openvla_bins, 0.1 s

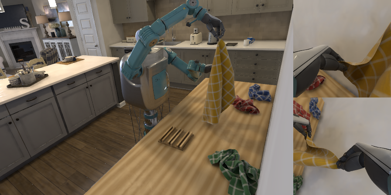R 381 -321 988, 21 95 -24, 97 -17 17, 0, tips 14 44 124, 22 48 125, 5 48 125. L 488 -141 1164, 42 67 -62, -89 44 -12, 0, tips 15 -44 125, 20 -55 127, 3 -48 126. Base. Camera 1616, -11 -90 -43

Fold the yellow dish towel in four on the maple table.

126 129 127 128 124 125 0 128 128 128 128 128 128 128 128 128 131 120 130 139 133 124 0 128 128 128 128 128 128 128 128 128 128 128 128
